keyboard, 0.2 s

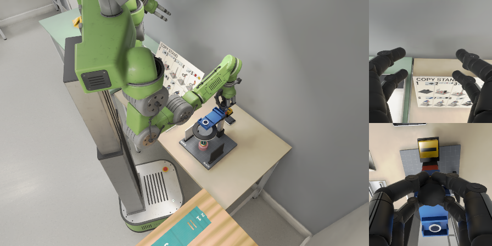R 199 930 842, 1 100 0, 62 0 -78, 2, tips 19 -9 144, 18 9 144, -18 9 144, -18 -7 143. L -127 718 1354, 55 69 47, 64 0 -76, 71, tips 18 43 147, 18 -43 146, -18 -44 147, -18 43 146. Base. Camera 1203, 0 79 62, 100 0 0

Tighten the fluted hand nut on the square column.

R> a1 x2 thumb 1 -5 2 index 0 7 3 middle 0 8 4 ring 0 -6 3
